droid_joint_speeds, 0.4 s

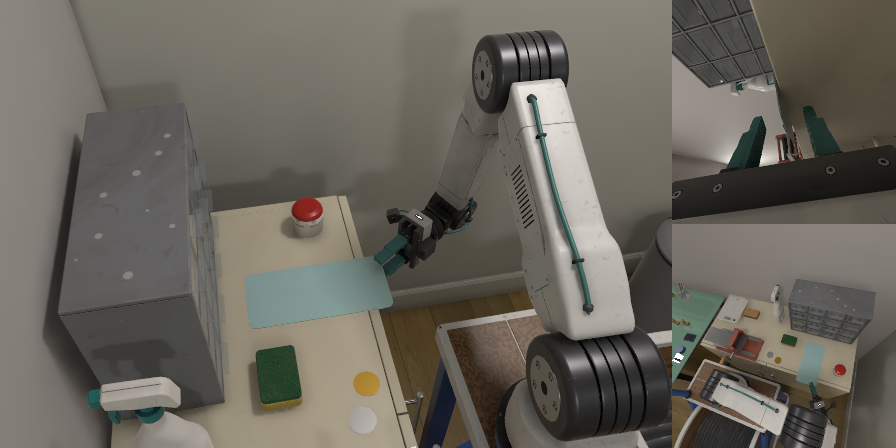R joints 92 58 110 54 97 -80, 400 -422 2, 82 57 0, 0 0 -100, 45. Camera 615 264 903, -12 -66 -74, -98 19 0

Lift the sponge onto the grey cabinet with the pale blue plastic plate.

[-0.02, 0.00, 0.01, 0.02, -0.01, -0.01, 0.95]
